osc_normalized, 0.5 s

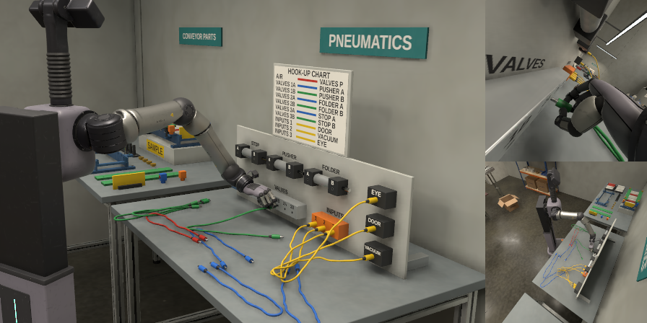R 508 -469 901, 14 -50 -85, -42 -81 41, 2, tips 13 28 89, 16 47 91, 6 38 52, -8 37 46. Base. Camera -1099 -1292 1488, 84 49 -23, 51 -86 1

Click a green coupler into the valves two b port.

[-0.131, 0.075, 0.001, 0.002, 0.000, -0.013, 1.00, -0.003, -0.018, 0.011, -0.006, 0.010, 0.012, 0.000, 0.000, 0.000, 0.000, 0.000, 0.000, 0.000, 0.000, 0.000]
